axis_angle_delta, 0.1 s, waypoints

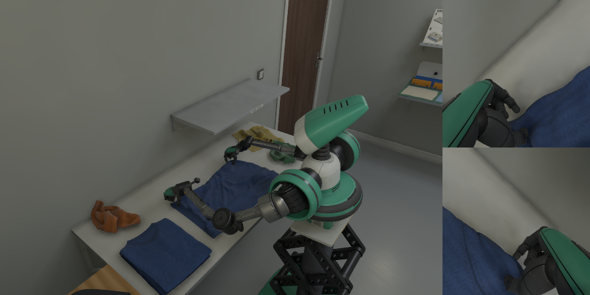R 698 -227 18, 9 0 -100, 99 13 9, 16, tips 15 25 124, 15 68 125, 6 44 74, -10 40 66, -21 39 60. L 695 256 18, 10 -2 -100, -99 14 -10, 16, tips 15 -25 124, 15 -67 126, 6 -43 74, -10 -40 66, -21 -39 59. Base. Camera -347 1074 1170, 55 -64 -53, -77 -64 -2

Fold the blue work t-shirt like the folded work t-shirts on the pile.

right position: -0.3 -0.1 -0.3; rotation: 0.36 -0.79 0.50 0.6; gripper: 1.0; thumb: 0.0 0.4 0.0; index: 0.0 -0.7 0.0; middle: 0.0 0.0 0.0; ring: 0.0 0.0 0.0; little: 0.0 0.0 0.0
left position: -0.4 0.1 -0.4; rotation: 0.84 -0.33 0.43 0.4; gripper: 0.9; thumb: 0.0 -0.2 0.0; index: 0.0 0.7 0.0; middle: 0.0 0.0 0.0; ring: 0.0 0.0 -0.1; little: -0.1 0.0 0.0
base: 0.1 0.0 0.0
